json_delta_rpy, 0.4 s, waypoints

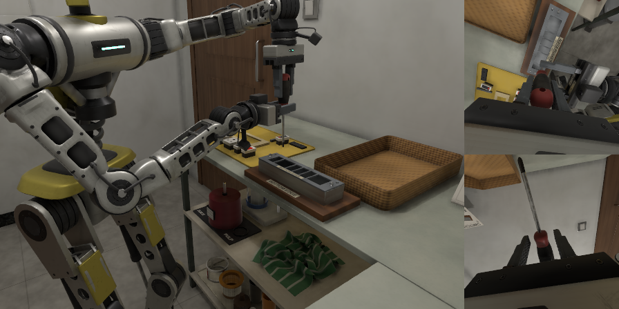R 423 275 1029, 46 89 -1, -89 46 -5, 48. L 422 278 1067, 4 -4 -100, -45 -89 2, 33. Base. Camera 611 -598 1246, -34 86 -37, 93 36 -2

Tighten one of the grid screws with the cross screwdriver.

{"right": {"position": {"x": -44.6, "y": -125.8, "z": -0.3}, "rotation": {"roll": 0.0, "pitch": 0.0, "yaw": -0.1}}, "left": {"position": {"x": -7.0, "y": 6.2, "z": -0.2}, "rotation": {"roll": -0.2, "pitch": 1.0, "yaw": 20.3}, "grip": 0.00}, "base": {"forward": 0.3, "left": 0.0, "turn_left": 0.0}}
